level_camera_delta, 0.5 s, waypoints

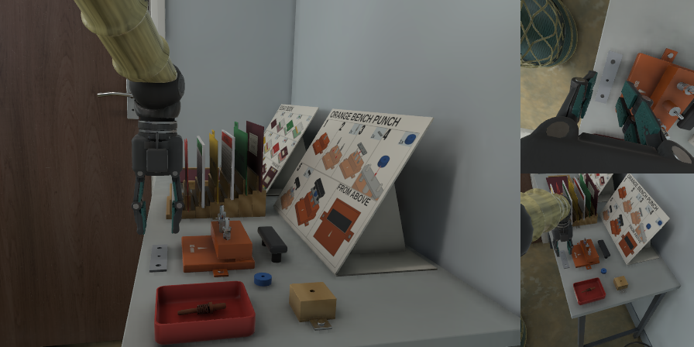R -170 215 677, 0 100 0, 98 0 21, 44. Camera 287, 1 18 98, 100 -3 0

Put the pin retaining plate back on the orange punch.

R499551499501499499500
